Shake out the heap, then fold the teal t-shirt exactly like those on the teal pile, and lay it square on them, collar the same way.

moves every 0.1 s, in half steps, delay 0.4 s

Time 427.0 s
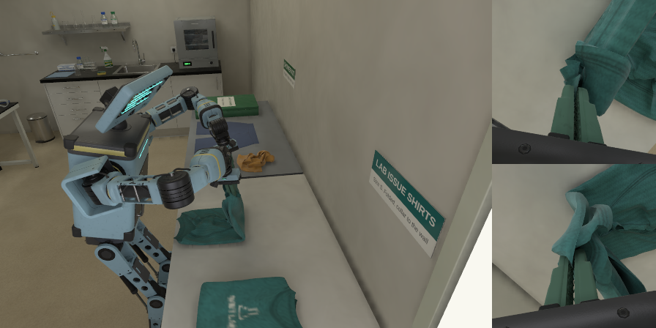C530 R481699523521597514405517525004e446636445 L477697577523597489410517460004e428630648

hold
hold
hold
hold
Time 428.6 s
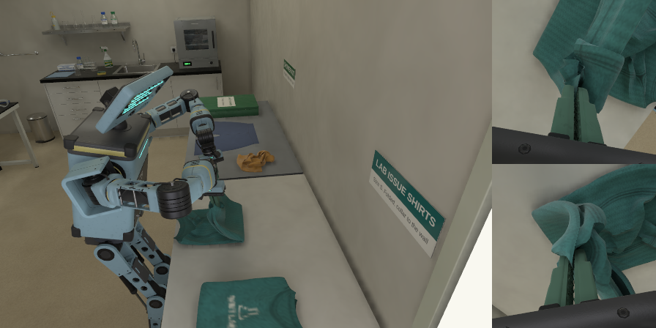C530 R462713522513598516402510519004e443641441 L456711576516598487407510464004e424635653

R447550492498496505500 L444552496501504506500
R447550492498496505500 L444554496502504506500e512530493
R447550494 L446554497502504504500e512530488
R449552493497498503500 L446554497502504504500
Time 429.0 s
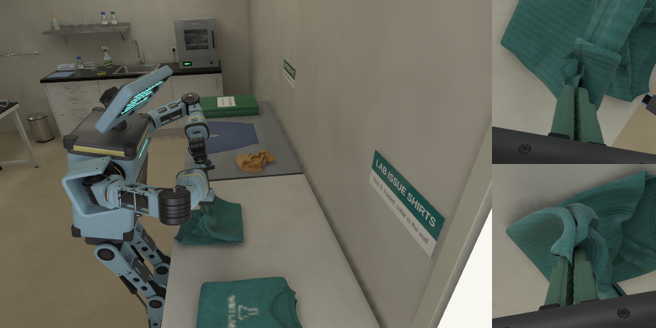C530 R450723521509598516402506517004e443646439 L444722576512598485406506466004e424640655

R455546495497496503500 L452550499504504505500
R461542495497496503500e506526515 L461544499
R468534496496498502500e506518515 L469536498503502503500
R477524497496498502500e503518512 L476526499503502503500
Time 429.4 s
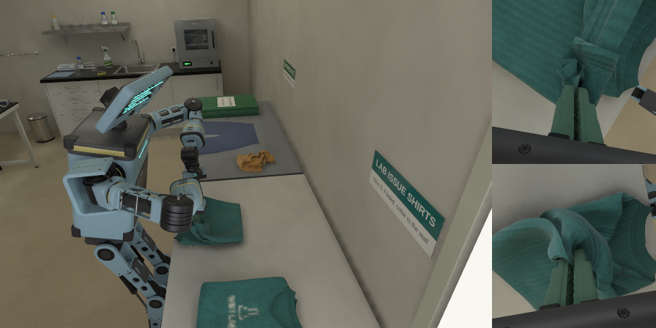C530 R439734520506599516401504515004e443654439 L432733574509599485405503469004e426647654

R488512497 L487514501
R497508497
hold
hold
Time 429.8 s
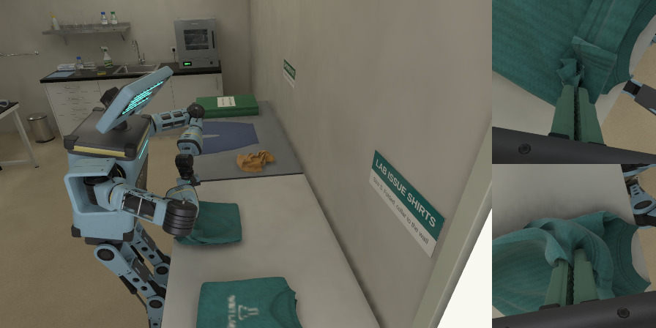C530 R431742519504599514401502513004e445660442 L424742574507599487405502470004e428655651

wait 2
R511488500 L512488503
R524474501500502500500 L526472504500500500500
R539458501 L539456505
R549450503499502498500 L551446507499498498500e491450510
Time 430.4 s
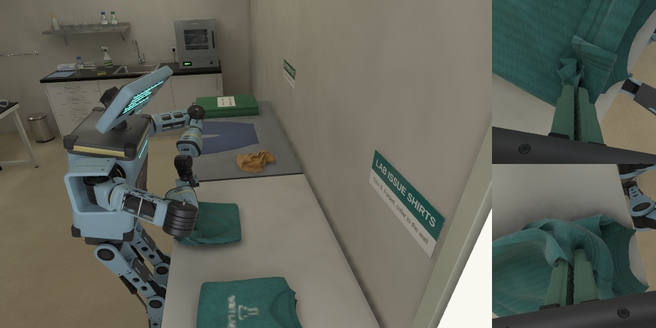C530 R430743519504599514401502513004e444661442 L423743574506599487405502470004e428656651

R555446503499502498500 L557440506
R558446504501504497500 L560440507499498498500
R561444505e496458495 L561442506501498497500
R561446505498502496500 L563444506501498497500
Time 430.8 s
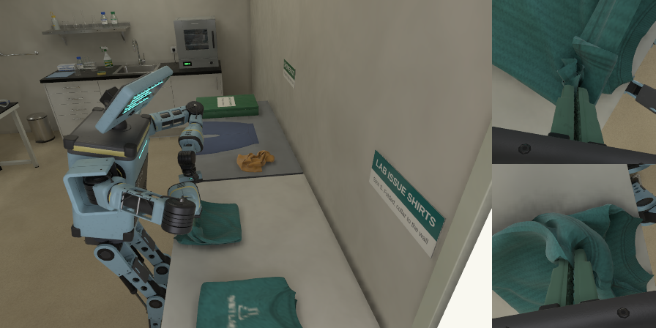C530 R436736520504599515401502514004e444657440 L429736574507599486405502470004e427651652

R563446506500502496500 L564444508500498496500
R562448504500502496500 L564446508500498496500
R565448505500502496500 L566446507500498496500
R567448504499504494500 L568446506501498493500e499472492
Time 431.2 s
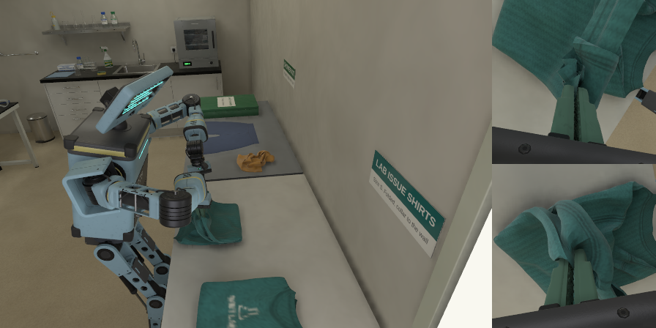C530 R448724521507598516401504516004e443648439 L442723575509599485405504468004e424642655

R570450505499504494500 L569448508501498493500e501470487
R570454507501502493500 L571454509501498493500
R575466507501502493500 L577464508501496493500
R581476507501504491500e509490522 L581474507501496493500
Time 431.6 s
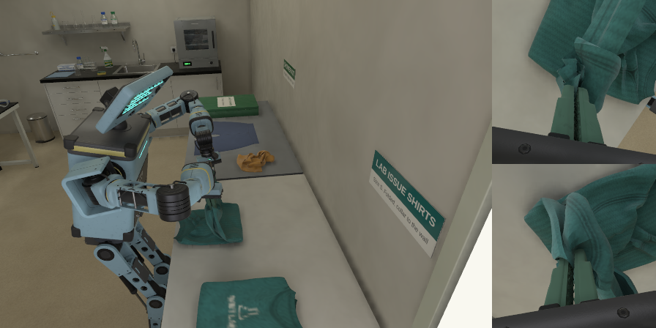C530 R462713522511598517402508518004e443643439 L456711577513598485406507466004e423636655

R583482506501504491500e511492526 L584482508501498491500
R581486507501502491500e511500526 L586486509499498492500
R582490509502502490500e512504528 L586488509499498492500
R582494509502504490500e513506529 L584492508501496491500
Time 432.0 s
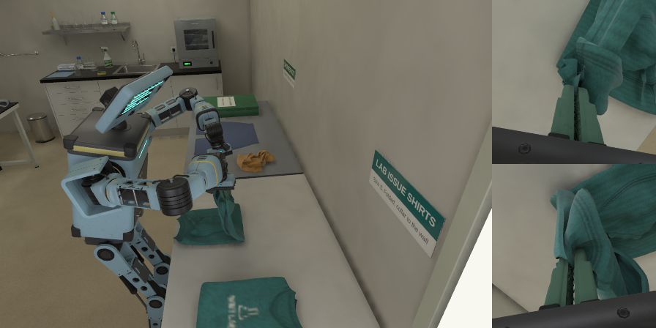C530 R478704523516597517403512520004e443639442 L472702578519597486408513463004e424632652

R577496507503504492500e513508529 L577496508501496491500
R565496505503502492500 L569496508499498492500
R550496505 L554498505499498492500
R538498501500502496500 L538500503
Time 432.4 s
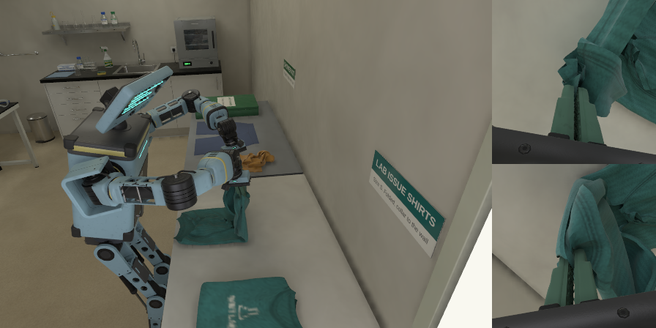C530 R495702525523596518404518523004e446639448 L490700580525596485409517461004e427633647

R522498501 L520498502
hold
L503500501
hold
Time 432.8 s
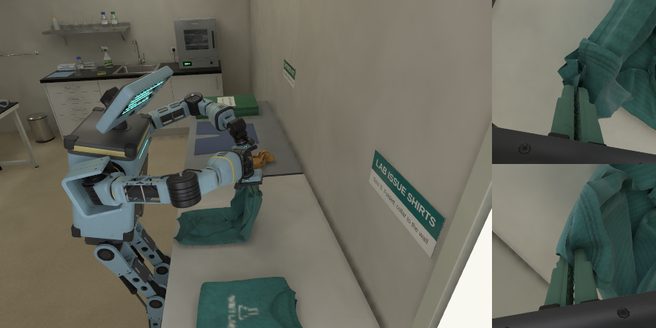C530 R508701526527594520406522525004e448641453 L503699581530594485411522459004e431636642

R499502498
R490502496 L489502500
R474504496499498498500 L471504499502502499500
R454508494499496498500 L451508497502504499500
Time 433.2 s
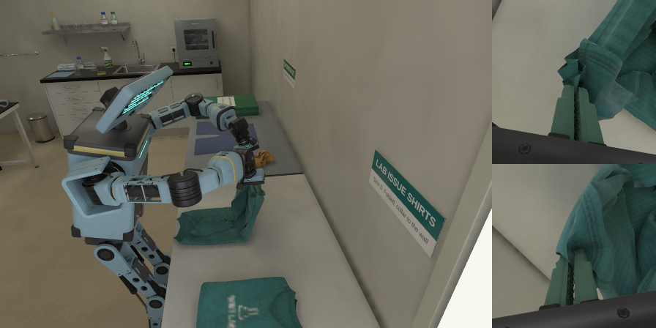C530 R510701526528594520406523525004e449641454 L505699581531594485411522459004e432636641

R436514492497496499500e487492469 L435512495502504499500
R429520491497496499500e487492469 L429520496502504499500
R430524493498496501500e487498471 L427524496502504499500
R433534491e491508473 L429534496
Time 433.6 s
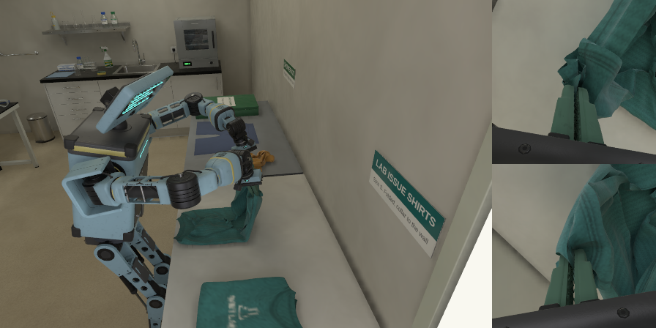C530 R506702525528594520406523524004e448641452 L501700580531594485411523460004e431636643

R438536492501498502500e492510475 L435538495500502500500
R440544493501496502500 L435546495499504503500e490510517
R443546494501496502500 L438548496
R445548493 L442550496498502501500
